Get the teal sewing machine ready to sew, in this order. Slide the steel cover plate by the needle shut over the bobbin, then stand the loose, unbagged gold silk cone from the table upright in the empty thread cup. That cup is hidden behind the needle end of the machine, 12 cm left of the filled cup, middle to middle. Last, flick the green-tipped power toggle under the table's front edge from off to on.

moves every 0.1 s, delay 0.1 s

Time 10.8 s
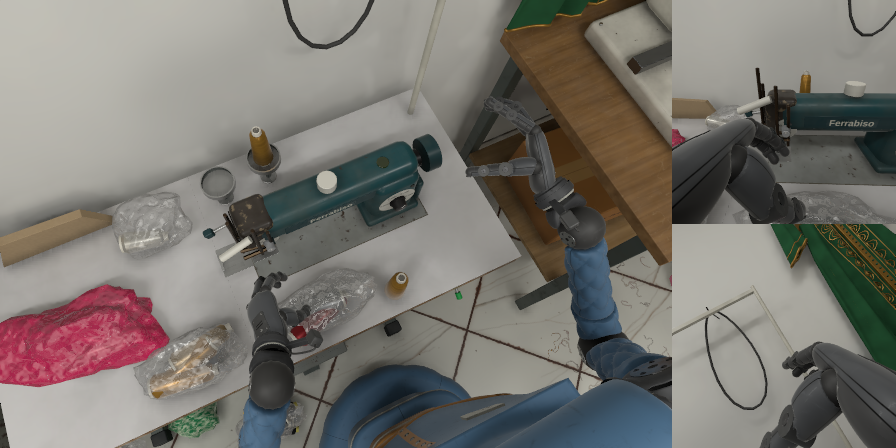C570 R564679355406511532525457587096t517487622i529606624m506607625r482607621e633741273 L483733299541581543568504427058t516491624i527416625m506416624r487460567e466741197

L552496507500504497500e525507523
L552494505501503497500e526506521
L551492501501503497500e516502520
L548492497500503498500e501496522
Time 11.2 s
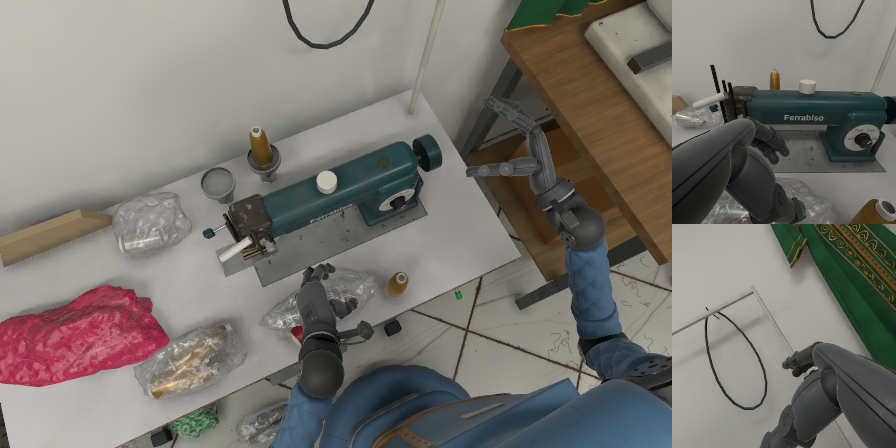C570 R564679355406511532525457587096t517487622i529606624m506607625r482607621e633741273 L510731302547578541564501423058t516491624i527416625m506416624r487460567e479745209

L539496496500503498500e491493520
L528500497e490494515
L514500498500502499500e494497508
L504499498e498499502
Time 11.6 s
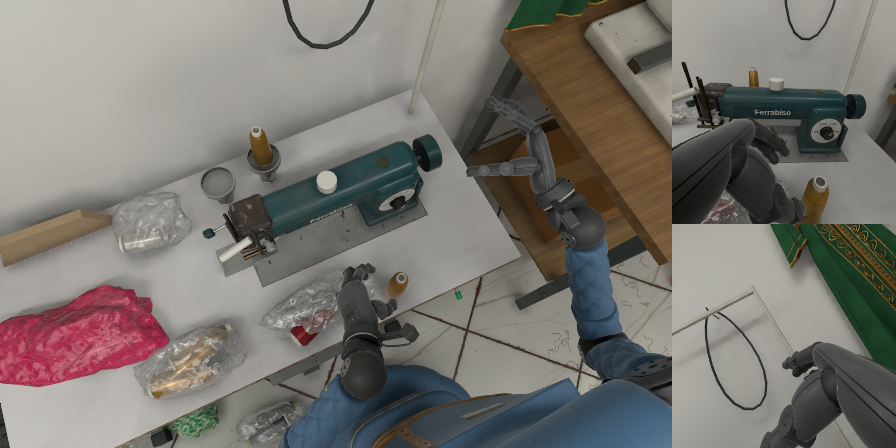C570 R564679355406511532525457587096t517487622i529606624m506607625r482607621e633741273 L524730301550577539561500421058t516491624i527416625m506416624r487460567e476742215

Le499500500
hold
L502501501t500494500i500504500m500504500
L508510506t500493500i500505500m500505500
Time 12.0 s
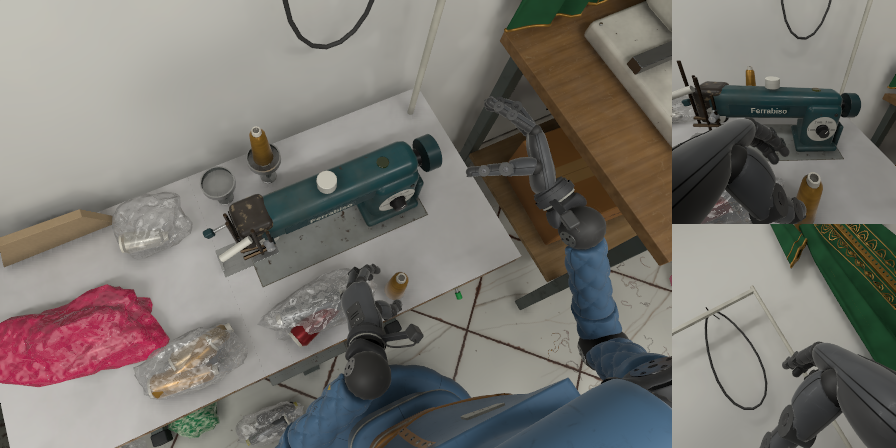C570 R564679355406511532525457587096t517487622i529606624m506607625r482607621e633741273 L525730301551577538560500420058t516491624i527416625m506416624r487460567e476742215

L513519509i500505500m500505500
L514521510t500495500i500505500m500505500
L513519509i500504500m500505500
L512517508501500499500t501497500i500502500m500502500r500500499
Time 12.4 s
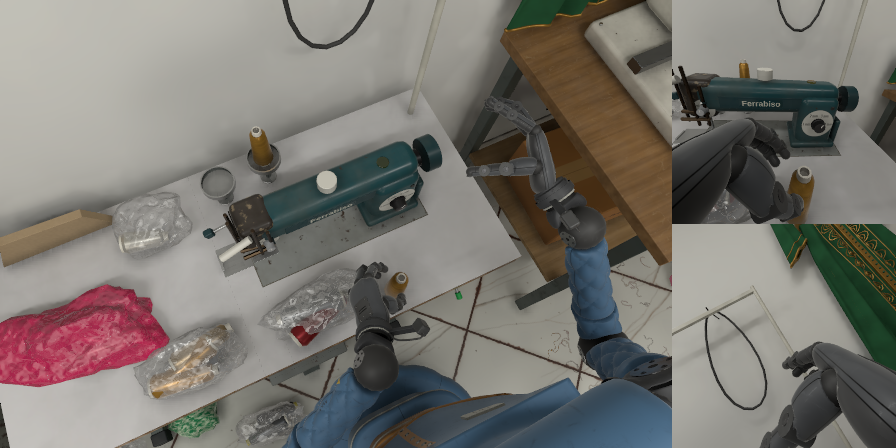C570 R564679355406511532525457587096t517487622i529606624m506607625r482607621e633741273 L530737305551577538560500420046t516484624i526422625m506422624r487460567e479743215

L510513506t500501500
L505507503t500498500i500501500m500501500
Lt500492498i500504499m500504499r500500498e498499502
Lt500499500i500501500m500501500r500500501
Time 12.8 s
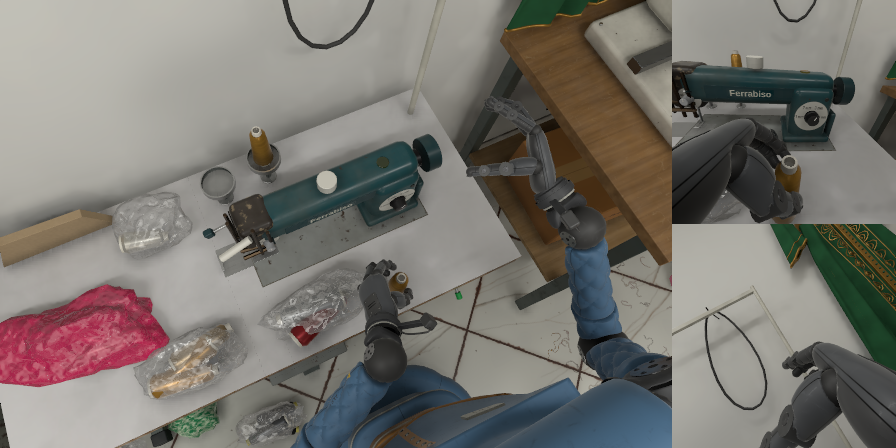C570 R564679355406511532525457587096t517487622i529606624m506607625r482607621e633741273 L534743308551577539560500420042t517482624i526424625m506424624r487460566e482744214

Lt500495499i500503500m500502500r500500499
Lt500499501m500502501r500500501
Lt500497500i500504500m500504500
Lt500497500i500504500m500505500
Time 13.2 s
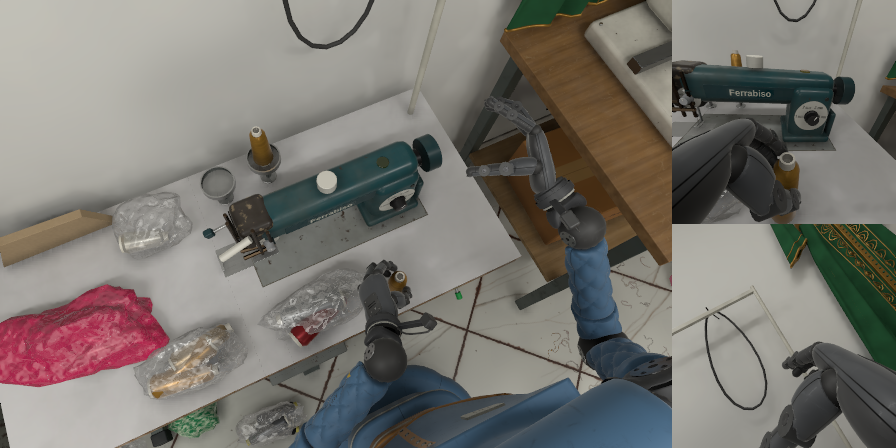C570 R564679355406511532525457587096t517487622i529606624m506607625r482607621e633741273 L534743308551576539560500420034t517477623i526427624m506427624r487460566e481744214

Lt500501500i500504500m500501500
Li500504500
Lt500496499i500501500m500502499
Lt501489498i500502499m500505498r500500498
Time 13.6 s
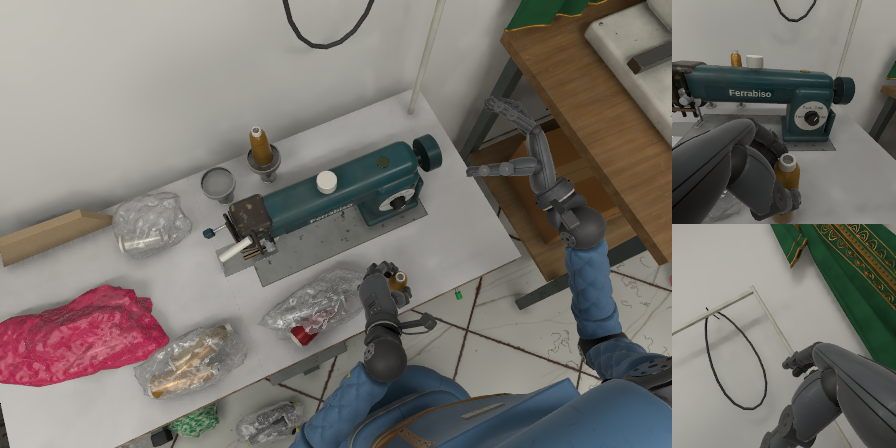C570 R564679355406511532525457587096t517487622i529606624m506607625r482607621e633741273 L534743308551576539560500420032t517479624i526431625m506429625r487460566e481744214

Lt501485497i500504499m500507498r500500497
Lt501489498i500504499m500505499
L500495499i500505499m500506499r500500497
L500486499t501490498r500500497
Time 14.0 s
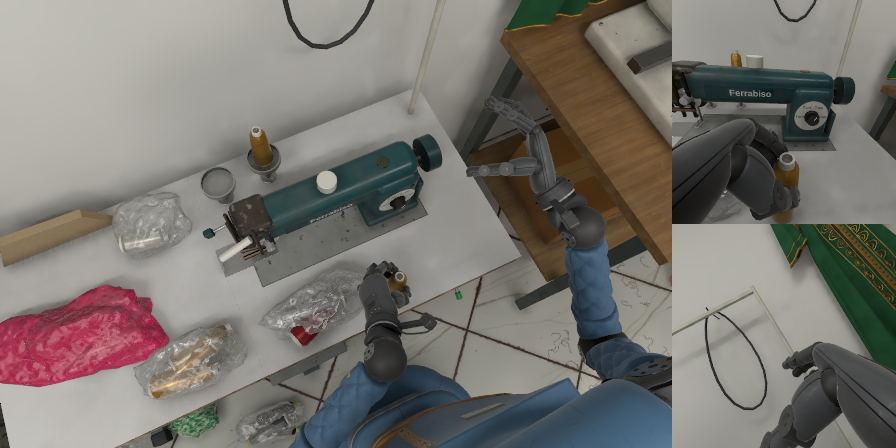C570 R564679355406511532525457587096t517487622i529606624m506607625r482607621e633741273 L534743308551577539560500420029t517476623i526431624m506429624r487460564e482744214

L500475499t501489498
L500466499r500500497
L500461498t501487497i500506499m500507498e505493525
L500459498t501486496m500508497r500499497e505491529
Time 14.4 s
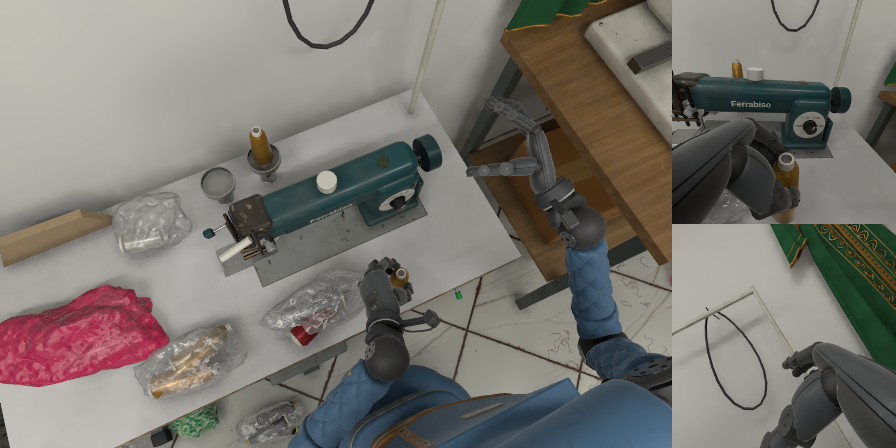C570 R564679355406511532525457587096t517487622i529606624m506607625r482607621e633741273 L534734308551576539560500420029t517476623i526431624m506430625r487460561e483743219

L499465499i499507498e506491526
L500480499r500499498
Lr500499499
Lt502485497r500499499
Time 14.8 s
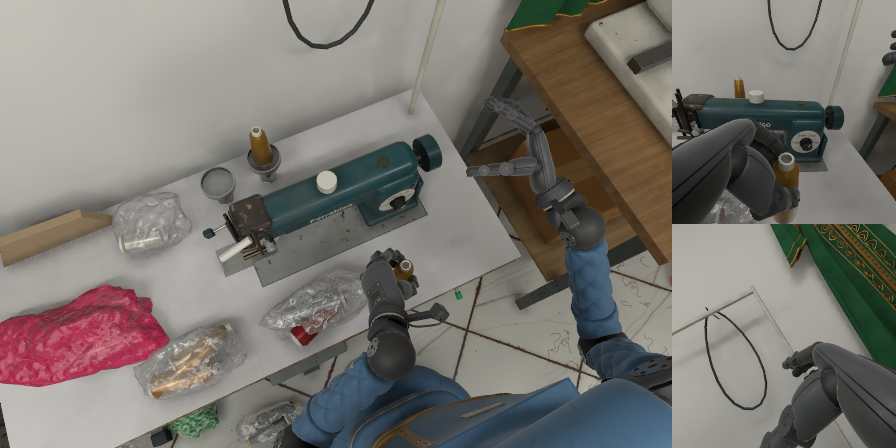C570 R564679355406511532525457587096t517487622i529606624m506607625r482607621e633741273 L534721308551577539560500420028t517476623i525432624m506430624r487459558e486740229

hold
hold
hold
L499499499
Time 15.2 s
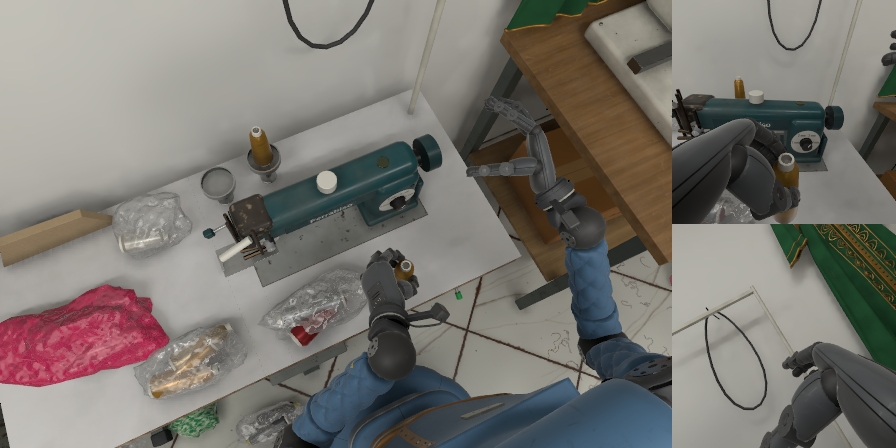C570 R564679355406511532525457587096t517487622i529606624m506607625r482607621e633741273 L534721308551577539560500420028t517476623i525432624m506430624r487458557e486740229

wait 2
L493484502500498500500e489489516
L484469507500497500500e476477532
L474464512500496500500e465469537
L468466515500495500500e458464532
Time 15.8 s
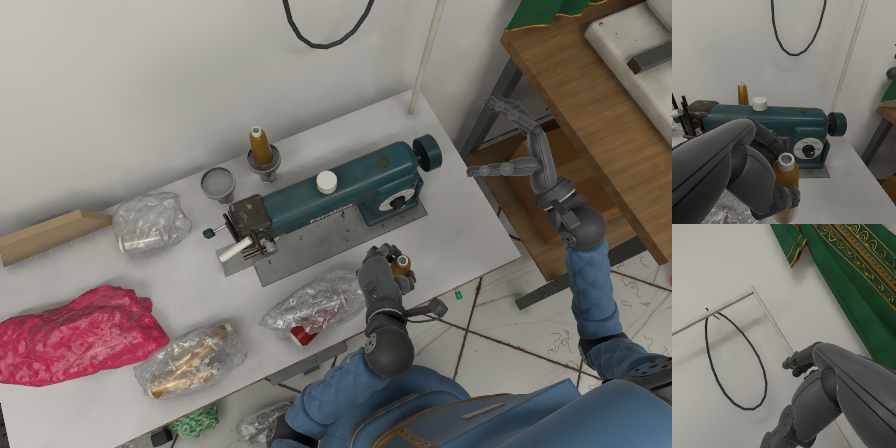C570 R564679355406511532525457587096t517487622i529606624m506607625r482607621e633741273 L531715309550577540562500422028t517476623i525432624m506430624r487458557e481735236

L464467517500495500500e455460525
L462469518500495500500e454457518
L461471518500494500500e462462511
L460472519500494500500e475472507
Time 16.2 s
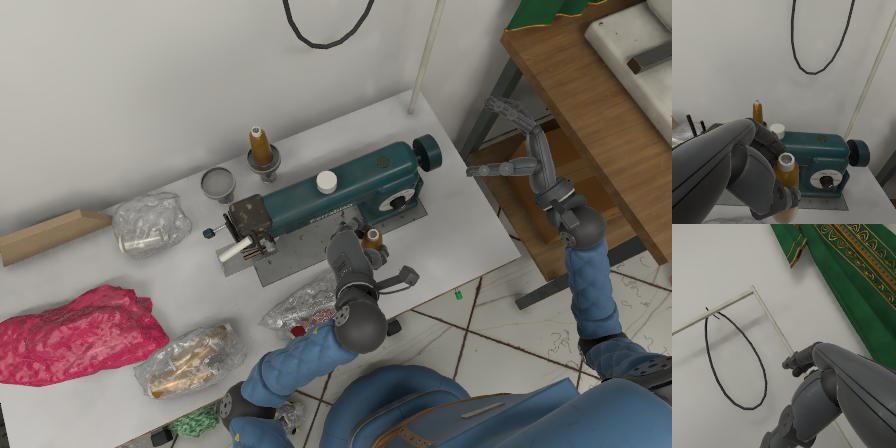C570 R564679355406511532525457587096t517487622i529606624m506607625r482607621e633741273 L516701318547577543568500427028t517476623i525432624m506430624r487458557e462718247

L460474520500493500500e485479506
L460477521500492500500e489482506
L459479522500491501500e490482505
L458481522500489501500
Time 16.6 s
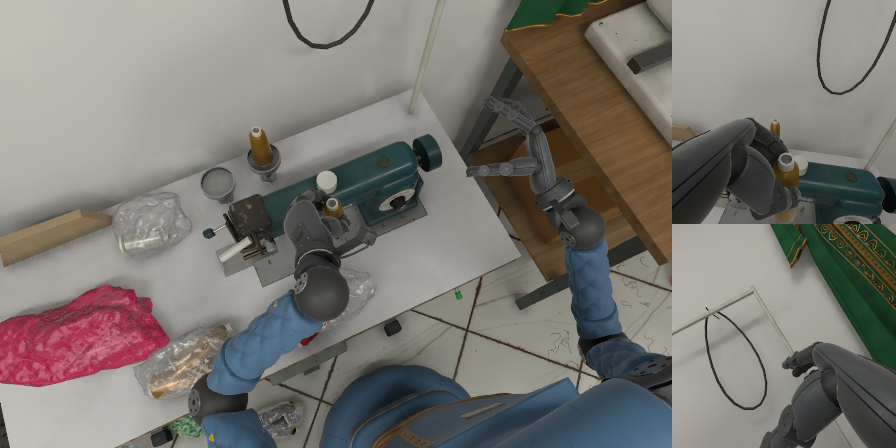C570 R564679355406511532525457587096t517487622i529606624m506607625r482607621e633741273 L496689329542577548576499436028t517476623i525432624m506430624r487458557e453706251

L458483522500488500500
L458487523501487500500
L457493524501485501500
L457498523500484501500
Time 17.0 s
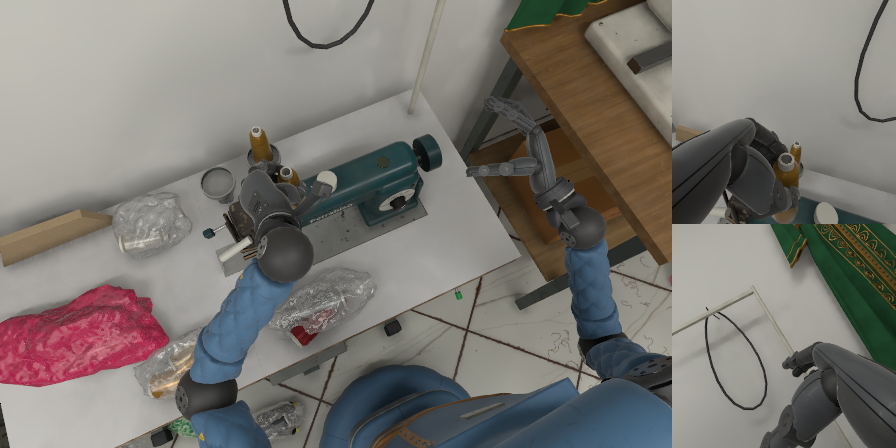C570 R564679355406511532525457587096t517487622i529606624m506607625r482607621e633741273 L479684338533577554586499448028t517476623i525432624m506430624r487458557e451700253

L458505523500483500500e499490505
L460511523500483500500
L461518522500483501500
L463524521500483501500
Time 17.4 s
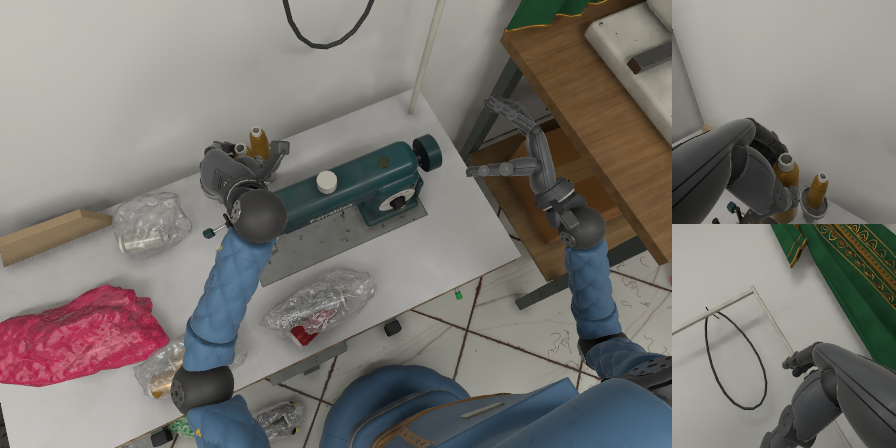C570 R564679355406511532525457587096t517487622i529606624m506607625r482607621e633741273 L460686349519578560596499471028t517476623i525432624m506430624r487458557e451696255

L466529519501483501500
L469532517501484501500
L473536515500485500500
L477537512500485500500
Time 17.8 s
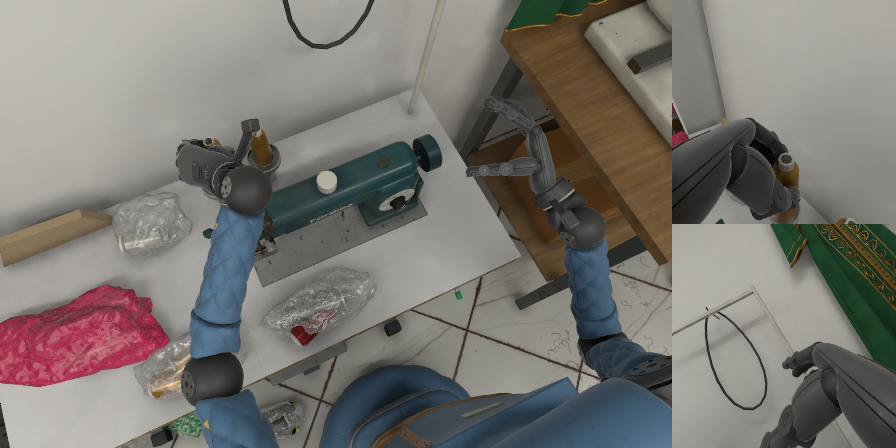C570 R564679355406511532525457587096t517487622i529606624m506607625r482607621e633741273 L444698359503578563600500495028t517476623i525432624m506430624r487458557e455697258

L485534507500488501500e513501508
L493527503500491501500e510501506
L498515500
L501504500501498500500
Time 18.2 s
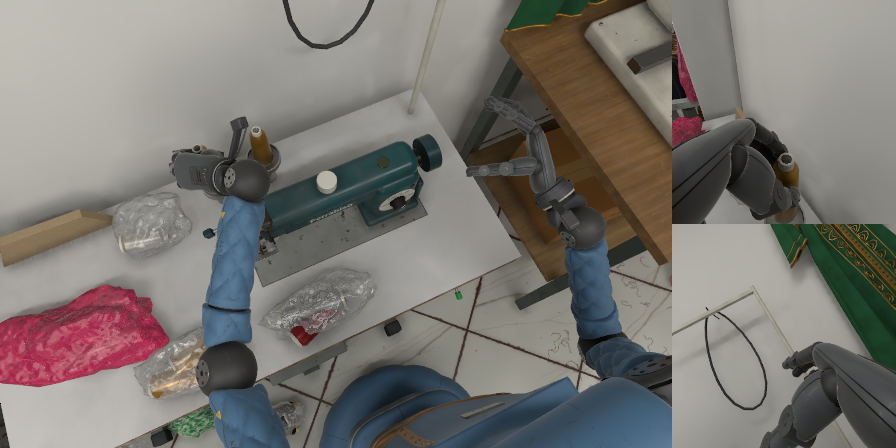C570 R564679355406511532525457587096t517487622i529606624m506607625r482607621e633741273 L436713363491578562599500513028t517476623i525432624m506430624r487458557e460697261

L501499499
hold
hold
hold
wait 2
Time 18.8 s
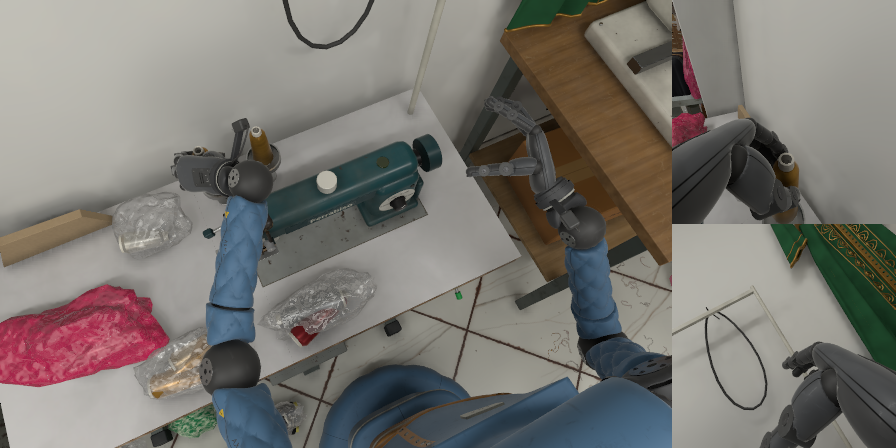C570 R564679355406511532525457587096t517487622i529606624m506607625r482607621e634741273 L436714363490578562599500515028t517476623i525432624m506430624r487458557e461698261

L500498498
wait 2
Rt500502501i500498501m500497500r500497500 L501508499
Rt500504501m500499500r501494500 L502516500
Rt500515504i500492503m500496501 L502518500
Rt500502501i500497501m500496500 L500513499500501500500
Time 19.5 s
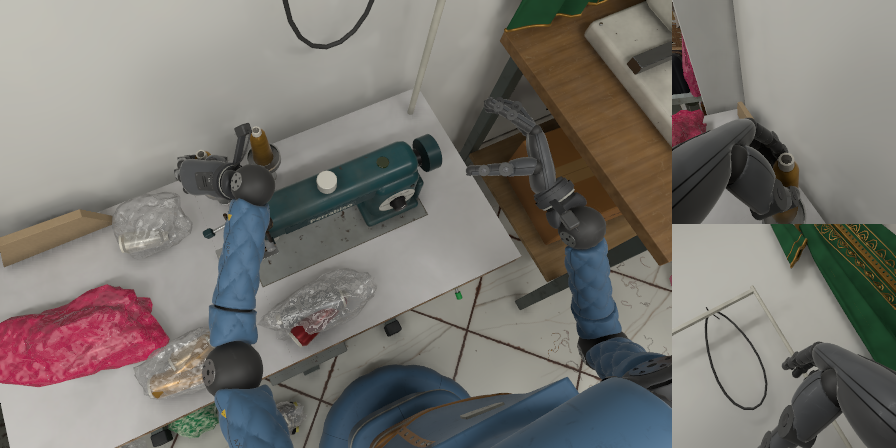C570 R564679355406511532525457587096t517490623i529604624m506605625r482602621e634741273 L436719363490578562599500515028t517476623i525432624m506430624r487458557e461699260

Rt500505500i500495500m500495500r500495500 L500511498
Ri500498499 L500508498
Rt500501500i500499499m500495500r500496500 L500503499
Ri500502498m500495500r500498500
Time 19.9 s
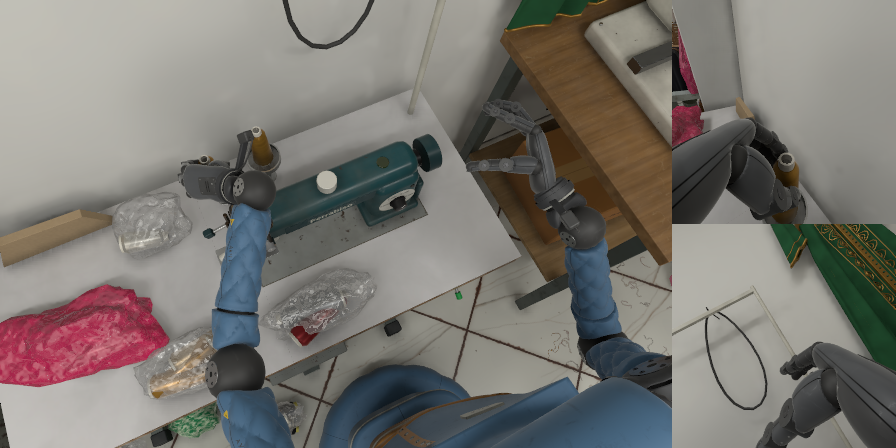C570 R564679355406511532525457587083t517497625i528594627m506600625r483597621e634741273 L436724363491578562599500514028t517476623i525432624m506430624r487458557e462702260

Rt500500499i500503498
Rt500503500i500501498m500495500r500496500 Lt500489497i500504499m500506498
Rm500495500r500495500 Lt500496500i500501500m500502500
Rt500504500i501508498 Lt500501500i500499500m500499500
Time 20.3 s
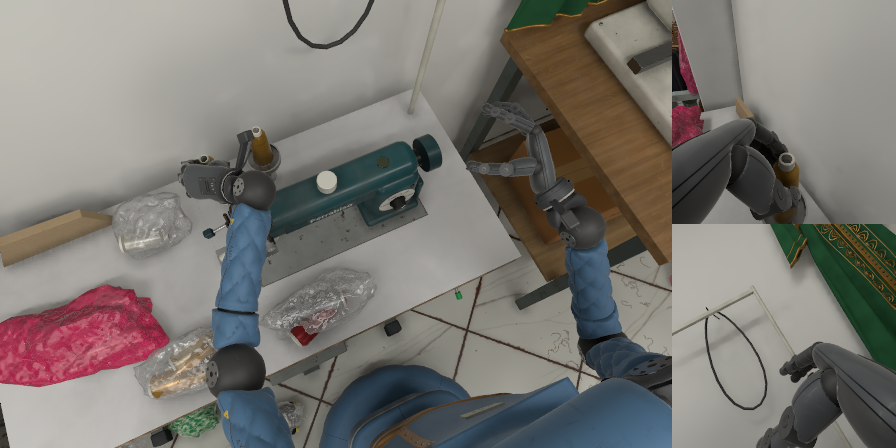C570 R564679355406511532525457587080t517498624i528594627m506594625r483594621e633741273 L436724363491578562599500514029t517476623i526431624m506430624r487458557e462702260

Lt500501500i500499500m500499500
Lt500501500i500498500m500498500
Rt500505501i500493501m500498500 Lt500502500i500497500m500497500
Rt500500499i500498500m500500499 Lt500506500i501494500m500494500r500501501
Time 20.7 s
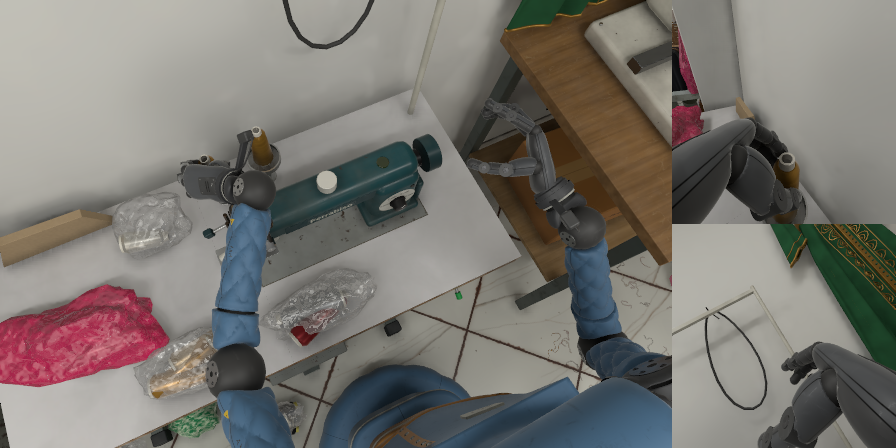C570 R564679355406511532525457587079t517501624i529602625m506592625r483591621e633741273 L436724363491578562599500514033t517478624i526429624m506428624r487458557e462702260

Rt500500499i499494500m500501500 Lt500510500i501491500m500491500r500501505
Ri500499499m500501500 Lt500508500r500502506
Ri500497499 Li500495500r500502506
Ri500497499 Lr500501505
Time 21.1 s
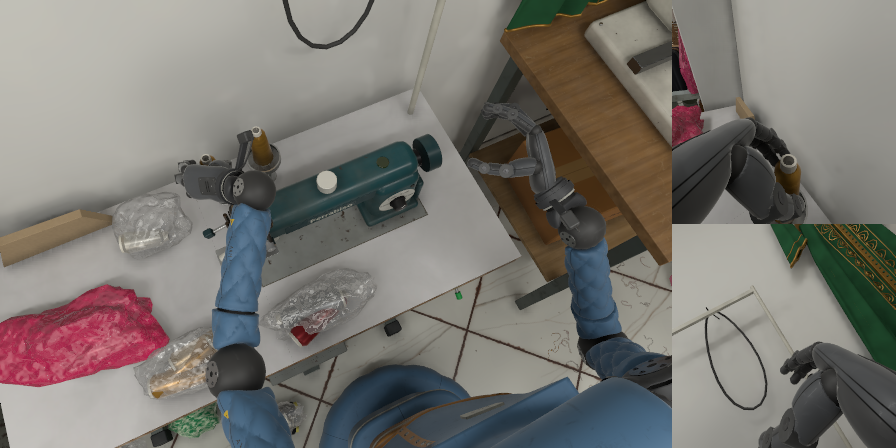C570 R564679355406511532525457587075t517502623i528595625m506592625r483591621e633741273 L436724363491578562599500514050t517487624i527421624m506420625r487460562e462702260

Rt500503501i500499500m500499500 Lr500500504
Rt500500501i500497500
hold
Rt500499500
hold
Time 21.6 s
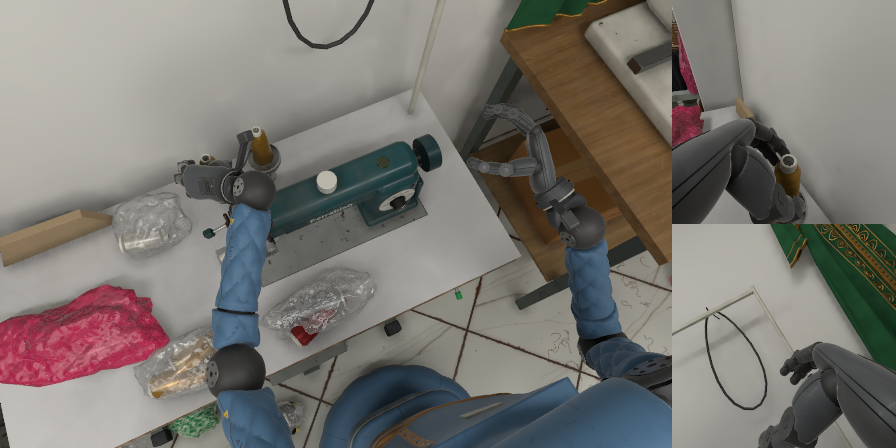C570 R564679355406511532525457587073t517502624i528591624m506592625r483591621e633741273 L436724363491578562599500514052t517488624i527420624m506419625r487460566e462702260

Rm500501500
hold
hold
R500498498
R500497497
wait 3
R498517495498502501500t500503500i499494500m500495500r500495500 L501490492t500505500i501494500m500495500
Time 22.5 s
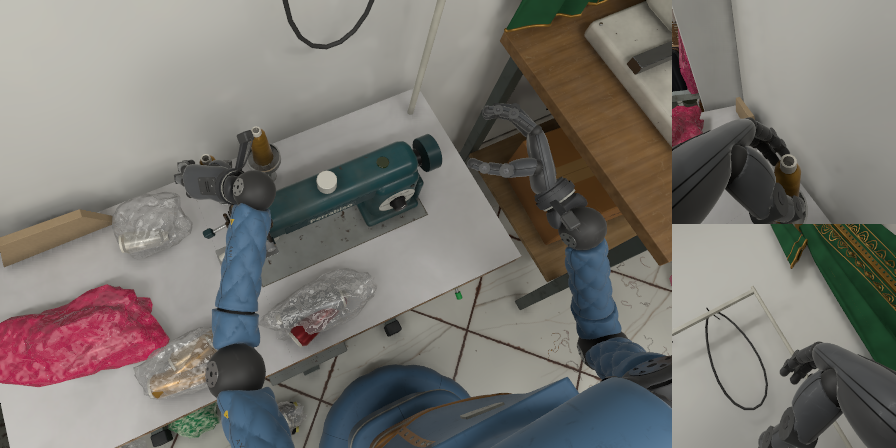C570 R564678354406511532525457587073t517502624i528591624m506592625r483591621e633741273 L436724363491578562599500514052t517488624i527420624m506419625r487460566e462702260

R496536490495503502500 L502480485t500510500i501489500m500490500
R498545481495504502500t500503500i499494500m500495500r500495500 L502473481
R502547476495505502500t500503500i499494500m500495500r500495500e500507443 L503470482m500494500e489495495
R506547472495505502500t500503500i499494500m500495500r500495500e507500441 L503468483e489492497
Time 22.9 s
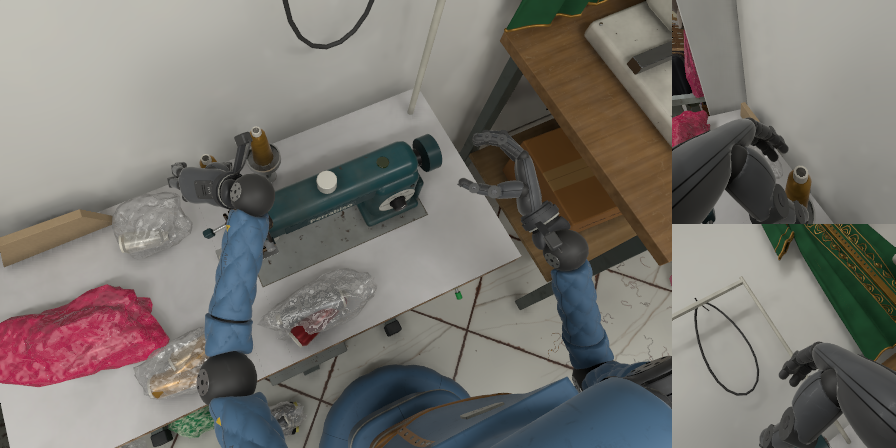C570 R563694349408511537531464588064t517505624i527585624m506587625r484586621e630745259 L437716358491578562599500514070t517496624i528410624m506410625r487460566e459703257

R508544469495504502500t500503500i499495500m500495500r500495500e508495441 L503466483
R511542467494504503500t500503500i500495500m500495500r500495500 L503464483
R514541466493504503500t500504500i500495500m500495500r500495500 L502461484
R515540465493503502500i500495500m500495500r500495500 L503460485
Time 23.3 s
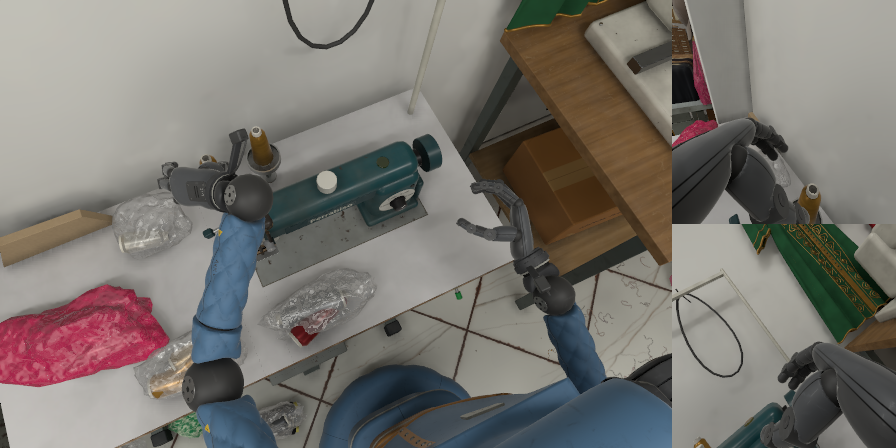C570 R568714336410510542538473588054t517509624i526578625m506580625r484580621e633743232 L438701350491578562599500514073t517498624i528409624m506409625r487460566e454699255

R516538465493503502500t499504500i500495500m500495500r500495500 L503460486
R518537464493503502500t499504500i500496500m500495500r500495500 L502465488
R518538464493502502500t500505500i500496500m500495500r500495500 L501473491e496485504
R518538466492502501500t500505500i500496500m500495500r500495500 L500485496
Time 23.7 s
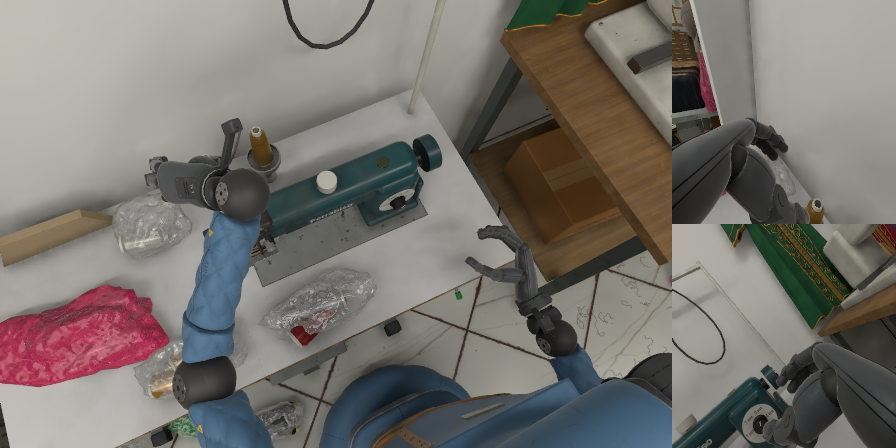C570 R575731320412512545543483589044t517513624i526573624m506574625r485574621e638733210 L439685345491578562599500514073t517498624i528409624m506409625r487460566e452694257

R517539467491502501500t500505500i500496500m500495500r500495500 L500494499
R516541468490502502500t500505500i500496500m500495500r500495500
R515542470489502502500t500506500i500496500m500495500r500495500
R512545474488502501500t500506500i500496500m500495500r500495500
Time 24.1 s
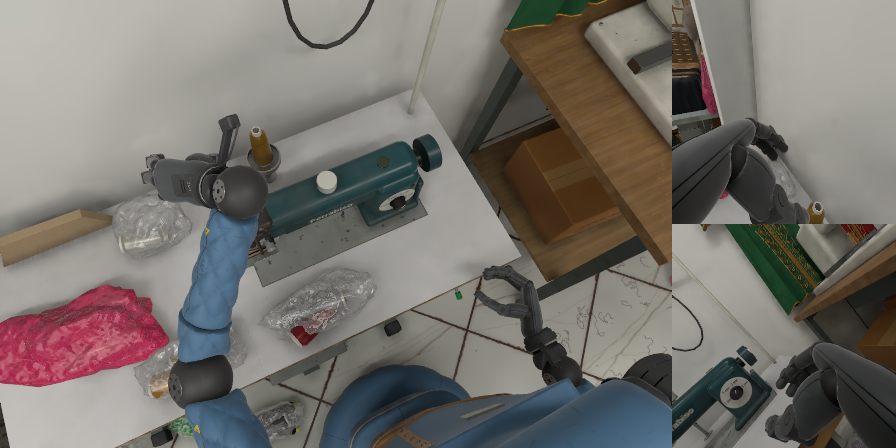C570 R582749306413516546546497589033t517519624i525568624m506568625r486568621e644722198 L439683345491578562599500514073t517498624i528409624m506409625r487460566e451691257

R509547478488501501500t500506500i500496500m500495500r500495500
R505550484487501501500t500506500i500496500m500495500r500495500
R500552491486502501500t500506500i500496500m500495500r500495500
R495550499487503500500t500506500i500496500m500495500r500495500
